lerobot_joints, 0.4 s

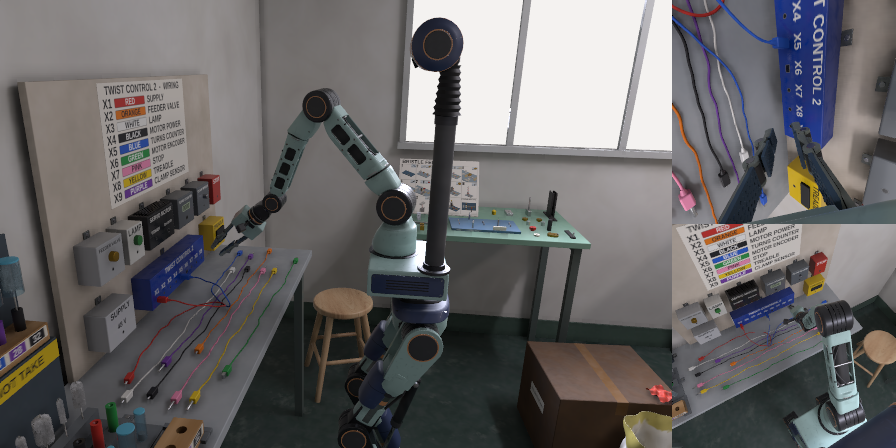R joints 9 35 -6 122 -10 -26 81, 625 -134 136, 73 -14 -67, 68 19 71, 27. Torso joints 382. Base. Camera 44 1430 744, 11 -95 -30, -99 -12 2
{"j1.pos": 9.0, "j2.pos": 35.1, "j3.pos": -5.5, "j4.pos": 122.1, "j5.pos": -9.9, "j6.pos": -25.6, "j7.pos": 81.4, "grip.pos": 19, "t1.pos": 381.9, "forward.pos": 0.0, "left.pos": 0.0, "turn_left.pos": 0.0}

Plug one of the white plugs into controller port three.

{"j1.pos": -17.8, "j2.pos": 40.5, "j3.pos": -31.0, "j4.pos": 114.0, "j5.pos": 15.1, "j6.pos": -6.5, "j7.pos": 71.1, "grip.pos": 19, "t1.pos": 381.8, "forward.pos": 0.0, "left.pos": 0.0, "turn_left.pos": 0.0}
